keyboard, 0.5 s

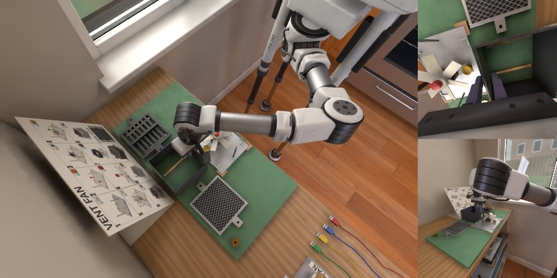R -42 717 268, 0 100 0, -72 0 -70, 22. Base. Camera 1625, 2 92 40, 100 -2 0

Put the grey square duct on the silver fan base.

> f1 x22
